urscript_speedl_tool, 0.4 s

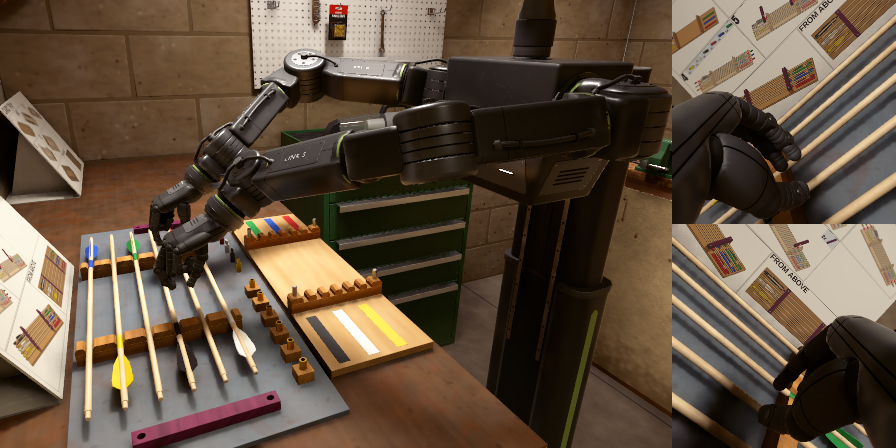R -315 363 840, -16 98 -7, -89 -17 -42, 7, tips 13 25 105, 13 53 106, 5 37 63, -8 34 56, -18 33 50. L -240 362 676, -16 98 -8, 89 18 41, 16, tips 12 -25 105, 20 -53 105, 5 -54 105, -8 -34 56, -18 -33 50. Base. Camera 445, 0 36 93, 100 -1 0

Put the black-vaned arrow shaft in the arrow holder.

speedl(in_tool([-0.002, 0.014, 0.028, 0.00, 0.00, 0.00]), a=5) # right
rq_move(231) # right
set_thumb([0.000, 0.000, 0.000]) # right
set_index([0.000, 0.000, 0.000]) # right
set_middle([0.000, 0.000, 0.000]) # right
set_ring([0.000, 0.000, 0.000]) # right
set_little([0.000, 0.000, 0.000]) # right
speedl(in_tool([0.001, -0.012, 0.029, 0.00, 0.00, 0.00]), a=5) # left
rq_move(205) # left
set_thumb([0.000, 0.000, 0.000]) # left
set_index([0.000, 0.000, 0.000]) # left
set_middle([0.000, 0.000, 0.000]) # left
set_ring([0.000, 0.000, 0.000]) # left
set_little([0.000, 0.000, 0.000]) # left
set_base([0.000, 0.000, 0.000])
